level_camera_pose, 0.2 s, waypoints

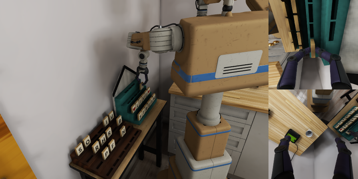R 412 342 1194, 0 100 0, -98 0 -18, 126, tips 0 -74 146, 0 74 147. L 16 668 1209, -11 99 5, -88 -12 46, 7, tips 0 11 146, 0 -12 146. Base. Camera 1646, -3 51 86, 100 6 0
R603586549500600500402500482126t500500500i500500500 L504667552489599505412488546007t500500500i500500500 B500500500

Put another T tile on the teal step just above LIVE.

R603586548500600500402500482126 L504667552489599505412488546012t500503500i500497500 B500500499
